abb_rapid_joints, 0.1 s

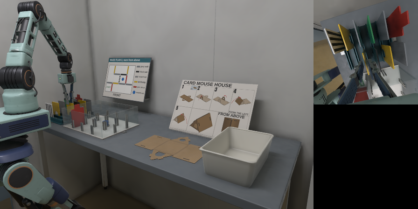R joints -38 27 -5 109 4 44 -60, 411 256 128, -1 0 -100, 100 1 -1, 19. Torso joints 354. Base. Camera -366 -1081 427, 77 60 -23, 61 -79 -2
MoveAbsJ [-38.0,26.7,-5.3,109.3,3.9,44.3,-59.8], vmax, fine, tool0;
g_MoveTo 19.0;
Set_torso [354.1];
Set_base [0.0,0.0,0.0];

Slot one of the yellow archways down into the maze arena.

MoveAbsJ [-37.9,28.4,-4.7,110.1,3.3,41.5,-59.1], vmax, fine, tool0;
Set_base [0.1,-0.1,0.0];
